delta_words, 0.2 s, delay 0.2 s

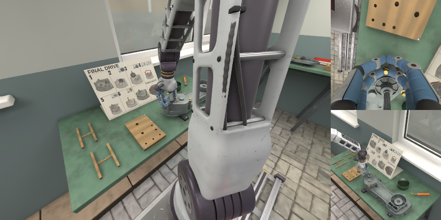R 6 366 493, -2 100 -3, -83 0 55, 0, tips 18 -6 145, 18 7 144, -18 12 146, -18 -12 146. Base. Head -39 40. Camera 490, 0 64 77, 100 0 0

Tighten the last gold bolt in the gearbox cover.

R left 8 away 12 tipaway 2 cw 51 tipleft 3 open 6t500494502i500506502m500501500r500499500 B500500500
